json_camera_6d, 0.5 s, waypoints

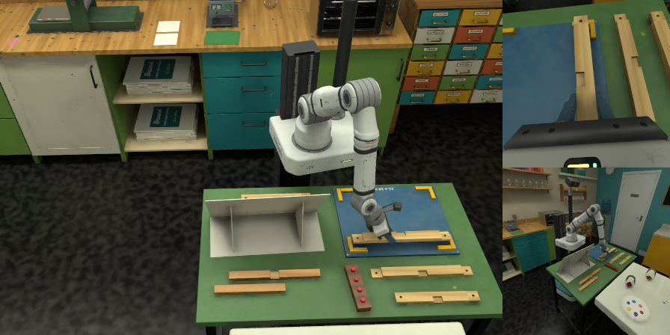R 505 246 1758, 57 57 59, 3 70 -71, 35. Base. Camera 1470, -1 -72 -70
{"arm": {"position": [0.505, 0.246, 1.758], "rotation": [0.818, -0.430, -0.382, 0.033, 0.698, -0.715], "gripper": 0.035}, "base": [0.000, 0.000, 0.000]}

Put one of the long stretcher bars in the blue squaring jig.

{"arm": {"position": [0.507, 0.250, 1.759], "rotation": [0.813, -0.430, -0.393, 0.025, 0.700, -0.714], "gripper": 0.020}, "base": [0.000, 0.000, 0.000]}
